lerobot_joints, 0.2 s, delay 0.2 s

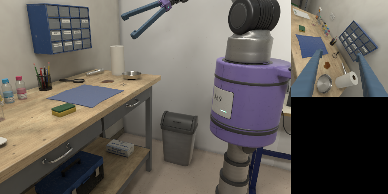R joints 94 32 109 80 59 8, 328 -754 1286, 83 -27 -49, 4 -85 53, 190. Torso joints 317. Camera 753 719 1314, -33 -89 -32, -94 35 0
{"j1.pos": 93.8, "j2.pos": 32.1, "j3.pos": 109.0, "j4.pos": 80.3, "j5.pos": 59.2, "j6.pos": 7.7, "grip.pos": 100, "t1.pos": 317.5}

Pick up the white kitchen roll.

{"j1.pos": 90.5, "j2.pos": 30.6, "j3.pos": 103.4, "j4.pos": 69.2, "j5.pos": 51.8, "j6.pos": 6.8, "grip.pos": 100, "t1.pos": 317.5}
